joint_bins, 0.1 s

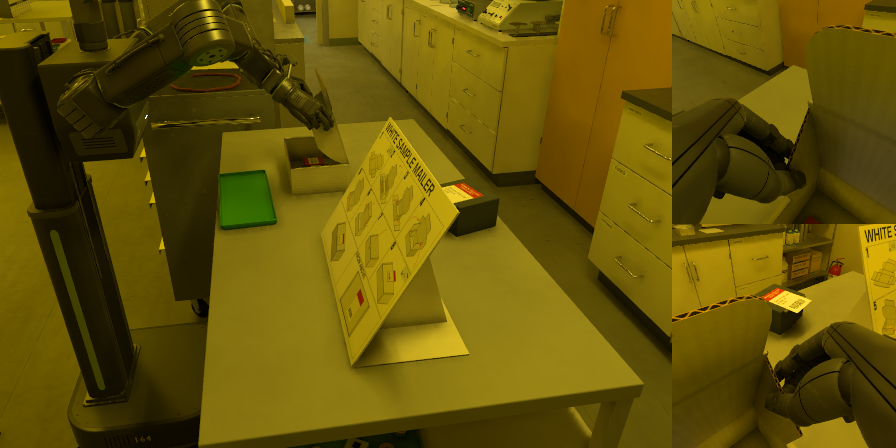R joints 124 23 -125 113 63 -74 167, 566 -81 180, 50 33 -80, 52 -85 -3, 3, tips 13 34 104, 20 52 107, 5 46 106, -9 36 47, -18 35 43. L joints 122 31 -125 119 59 -76 166, 551 120 165, 49 -32 -81, -50 -86 4, 3, tips 15 -32 105, 20 -51 108, 5 -43 105, -9 -36 47, -18 -35 43. Torso joints 694. Base. Camera 405 -1365 621, 12 86 -49, 99 -15 -2

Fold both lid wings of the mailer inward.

127 134 126 137 118 132 133 0 128 128 128 128 128 128 128 128 128 128 128 128 128 128 128 126 133 127 132 125 131 130 0 128 128 128 128 128 128 128 128 128 128 128 128 128 128 128 128 128 128 128
